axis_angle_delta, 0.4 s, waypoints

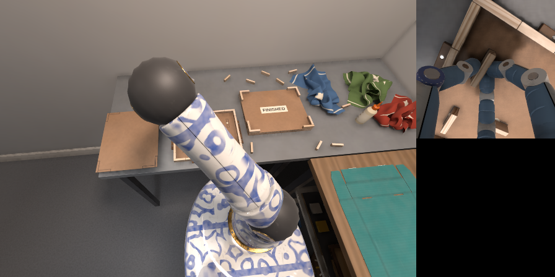R 472 202 16, 11 8 -99, 0 -100 -8, 5, tips 0 -15 147, 8 5 145, -5 5 145. Base. Head -6 60. Camera 6 144 703, 49 -5 -87, -10 -100 0

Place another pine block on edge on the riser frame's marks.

position: 0.0 0.0 -0.1; rotation: 0.64 -0.36 0.68 0.1; gripper: 1.8; thumb: 0.0 -0.8 0.0; index: 0.7 0.4 0.0; middle: -0.9 0.5 0.1
base: 0.0 0.0 0.0
